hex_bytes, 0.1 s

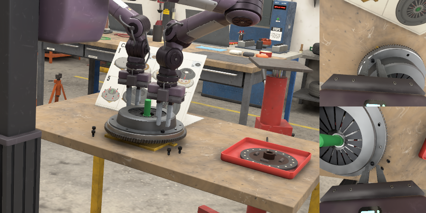R 47 405 1409, 0 100 0, 96 0 -29, 20. L -62 411 1623, 0 100 0, 96 1 -27, 20. Base. Camera 1296, 2 24 97, 100 -9 0

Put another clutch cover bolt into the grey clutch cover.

7E182178A80180397FD067B87CD7718018028A1D0D800800800
